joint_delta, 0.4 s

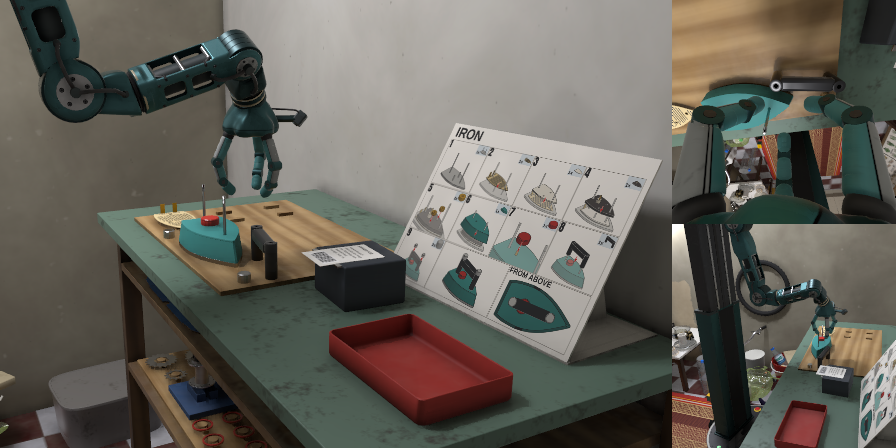R joints -9 8 100 32 -85 129, 443 115 153, -2 0 -100, -44 -90 1, 54, tips 0 -35 153, 31 18 152, -31 18 152. Torso joints 832. Base. Camera 238 -1181 440, 26 93 -26, 96 -27 1

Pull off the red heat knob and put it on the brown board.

R341454536426586632501t500499500i500500500m500500500 B500500500
